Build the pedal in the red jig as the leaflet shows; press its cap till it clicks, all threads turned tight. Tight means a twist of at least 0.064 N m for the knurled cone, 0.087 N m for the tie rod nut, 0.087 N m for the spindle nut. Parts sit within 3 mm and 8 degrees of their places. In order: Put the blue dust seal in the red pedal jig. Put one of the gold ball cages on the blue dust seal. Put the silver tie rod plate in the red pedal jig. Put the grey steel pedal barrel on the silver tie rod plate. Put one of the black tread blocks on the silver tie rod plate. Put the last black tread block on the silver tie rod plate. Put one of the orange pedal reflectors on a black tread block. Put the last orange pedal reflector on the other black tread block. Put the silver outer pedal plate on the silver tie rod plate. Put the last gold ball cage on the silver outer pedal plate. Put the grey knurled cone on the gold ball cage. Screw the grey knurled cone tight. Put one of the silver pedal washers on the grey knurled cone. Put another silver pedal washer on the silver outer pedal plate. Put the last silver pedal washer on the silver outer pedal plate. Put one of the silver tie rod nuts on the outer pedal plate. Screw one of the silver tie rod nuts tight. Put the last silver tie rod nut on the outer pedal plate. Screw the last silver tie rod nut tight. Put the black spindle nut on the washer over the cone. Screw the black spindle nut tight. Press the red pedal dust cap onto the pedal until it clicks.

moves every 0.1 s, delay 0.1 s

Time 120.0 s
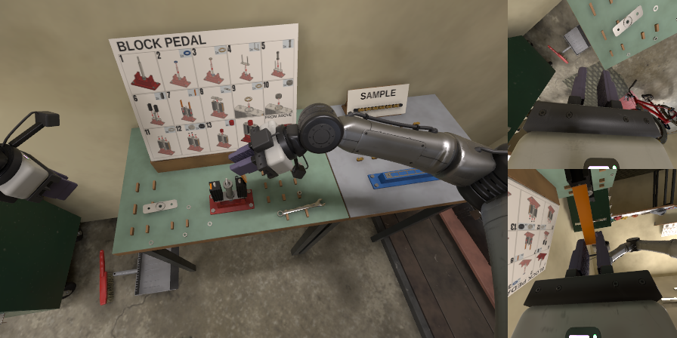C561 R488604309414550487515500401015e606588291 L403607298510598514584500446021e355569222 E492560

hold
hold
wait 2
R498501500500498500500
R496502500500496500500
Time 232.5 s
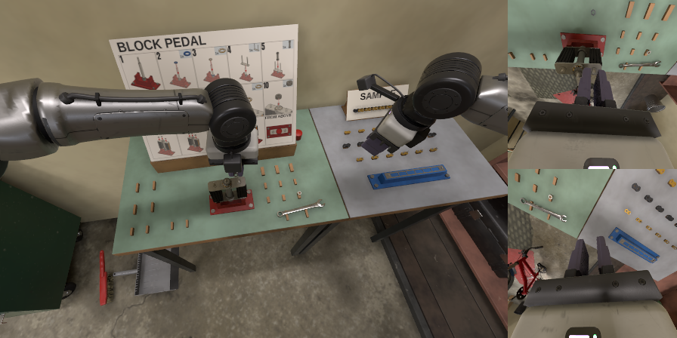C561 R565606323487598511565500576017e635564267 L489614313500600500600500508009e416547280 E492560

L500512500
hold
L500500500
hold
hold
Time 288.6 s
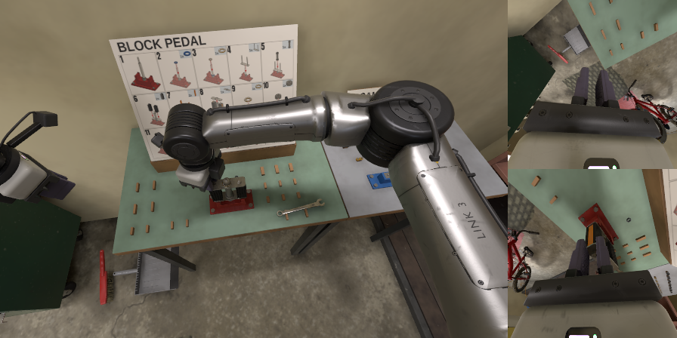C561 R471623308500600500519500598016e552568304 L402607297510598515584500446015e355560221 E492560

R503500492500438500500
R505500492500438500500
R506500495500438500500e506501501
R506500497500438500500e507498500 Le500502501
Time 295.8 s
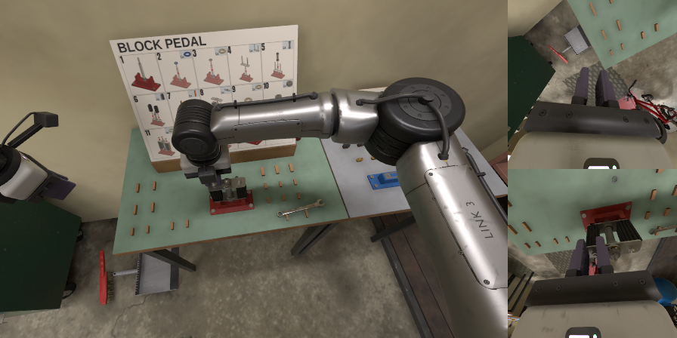C561 R474623311500600500599500516015e555567304 L402607297510598515584500446015e355560221 E492560

R493500496500441500500
R494500495500438500500e494500500
R496500493500438500500e496498500 Le500499500
R497500493501438500500e498500500
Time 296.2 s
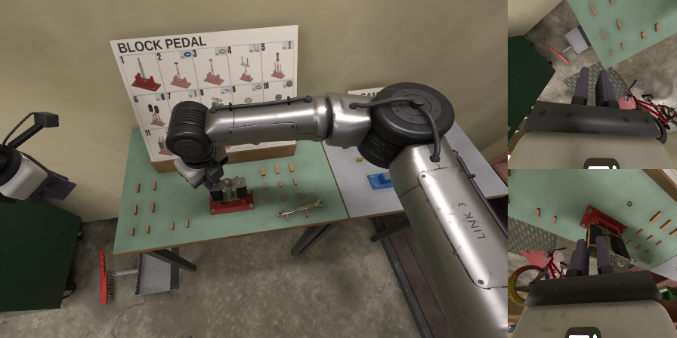C561 R472624309500600500560500580015e553569304 L402608297509598515584500446015e355561221 E492560

R499501492500438500500e500503500 Le500506500
R501498492500438500500e501499500
R503502493500438500500e503502500
R504499493500437500500e503499500
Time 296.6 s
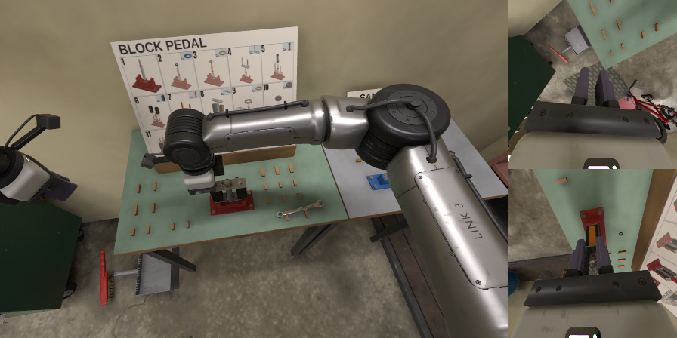C561 R471624306500600500475500597015e553569304 L402608297509598514584500446015e355561221 E492560

R506500494500438500500e505501500 Le500498500
R507499496500438500500e508502501
R507500498500438500500e507501501 Le500496500
R507502499500442500492e506500500
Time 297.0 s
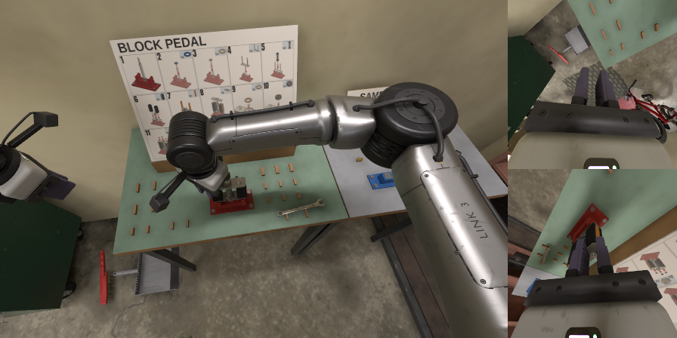C561 R474623304500600500409500541015e555570304 L402607297510598515584500446015e355561221 E492560

R505500499500463500500e505500500 Le500504500
R502498500500485500500
hold
hold
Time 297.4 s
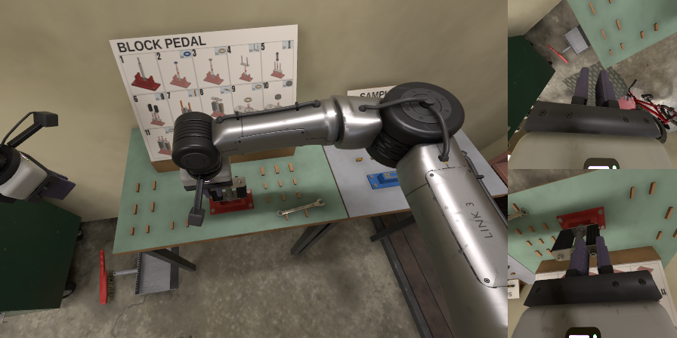C561 R475623303500600500401500486015e557569304 L402607297510598515584500446015e355561221 E492560

R500501499
hold
hold
hold
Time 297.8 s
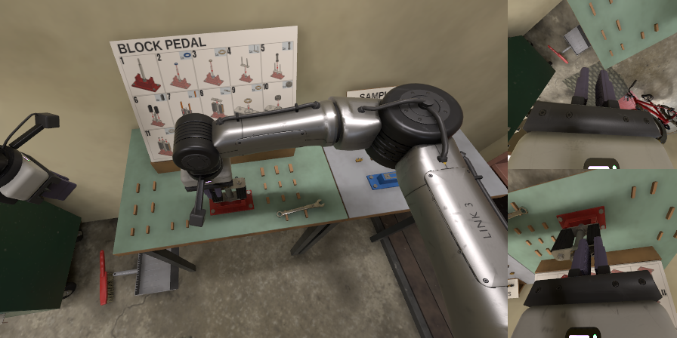C561 R476623304500600500401500486010e556569304 L402607297510598515584500446015e355561221 E492560

hold
hold
hold
R495500500500525501500
R492500500500550501500
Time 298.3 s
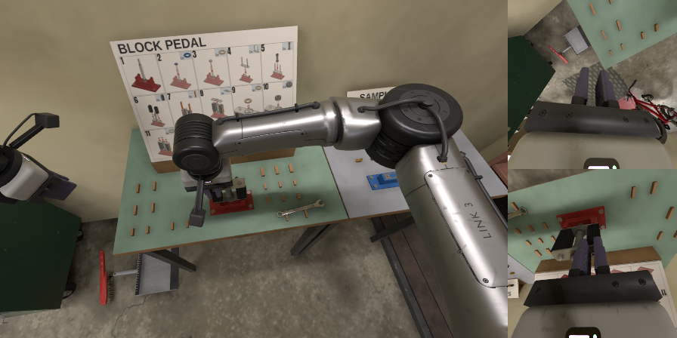C561 R476623304501600500401500489009e557569304 L402607297510598515584500446015e355561221 E492560

R491500502500561500500e492500500
R491500503500562500500e492497499 Le500500500
R492500505500563501500e494496499
R493500506500563501500 Le500505500
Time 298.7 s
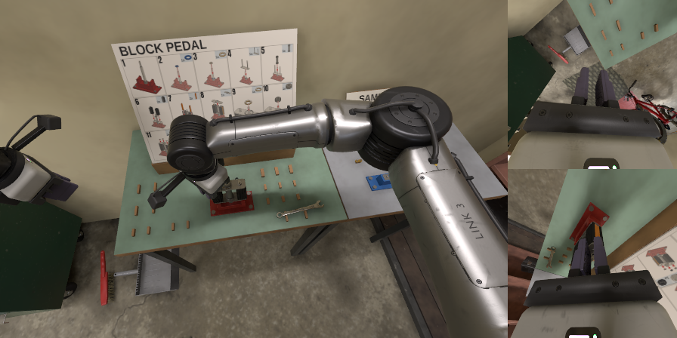C561 R473624304501600500427501569009e554569304 L402608297510598515584500446015e355560221 E492560

R495500507500562501500e496501500
R496500508500562500500e498501500
R498500508500562500500
R500500508501563501500
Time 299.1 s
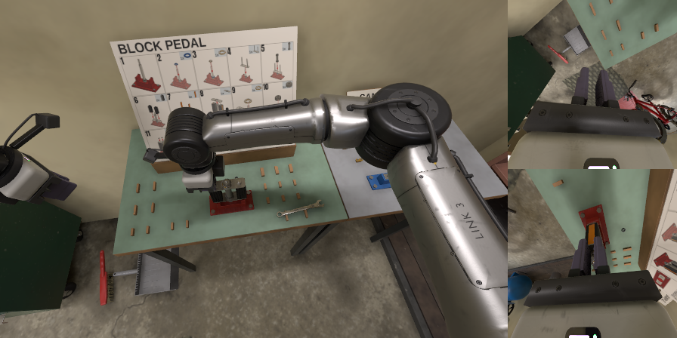C561 R472624307501600499508501600009e552569304 L402608297510598515584500446015e355561221 E492560

R502500507501563501500
R503500507500562501500e505496500
R504500505500562500500 Le500499500
R505500504500559500506
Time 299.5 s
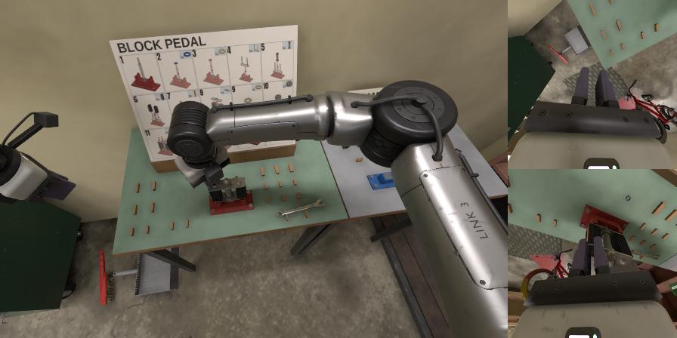C561 R473623310500600500583500556009e554567304 L402607297510598515584500446015e355561221 E492560

R503500502500538501500
hold
R499500501501502500500
hold
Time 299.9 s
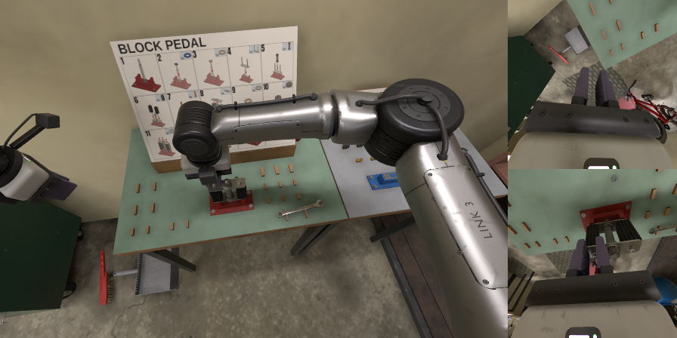C561 R474624311500600500599500514015e555567304 L402608297510598515584500446015e355561221 E492560

R500500500500500500500
R500500500500496500500
R497499499500475500500
R494499497500452500500
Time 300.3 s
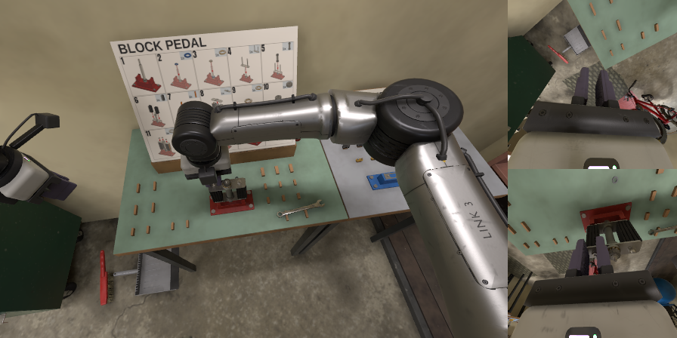C561 R474624311500600500598500519015e555567304 L402607297510598515584500446015e355561221 E492560

R493500496500440500500
R494500495500438500500
R496500493500438500500e495502500
R498500492500438500500e498499500 Le500501500
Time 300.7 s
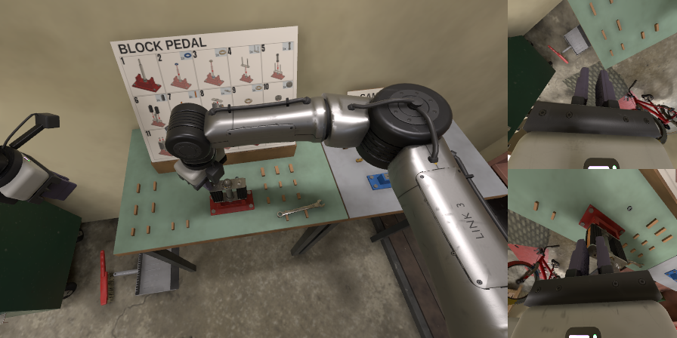C561 R472624309500600500551500586015e553569304 L402608297509598515584500446015e355561221 E492560

R499500492500438500500e500500500
R501501493500437500500e502502500
R502499493500437500500e502499500
R504501494500438500500e504501500
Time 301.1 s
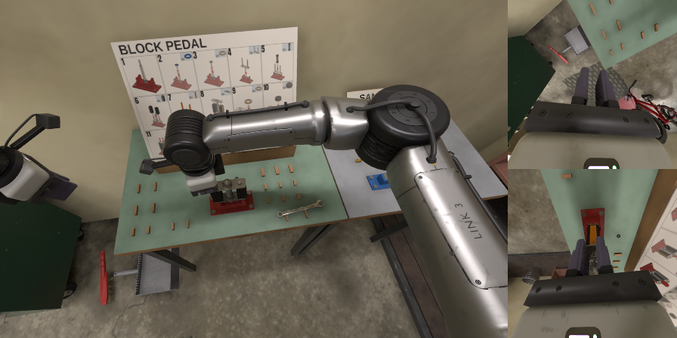C561 R471624306500600500464500593015e553569304 L402608297509598515584500446015e355561221 E492560

R506499494500438500500e506500500 Le500498500
R507500495500438500500e508502501
R507499498500438500500e507500501 Le500496500
R507502499500442500492e507500500
